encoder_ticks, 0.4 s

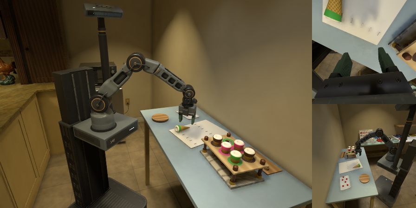R joints -32 37 89 3 53 -66, 493 282 1020, 0 5 -100, 99 12 1, 66. Torso joints 580. Base. Camera 862 -665 1522, -50 79 -37, 84 54 1
1682,2465,3059,2082,2648,1294,66,580,0,0,2048

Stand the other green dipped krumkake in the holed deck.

1667,2396,3228,2255,2473,1315,66,580,0,0,2048
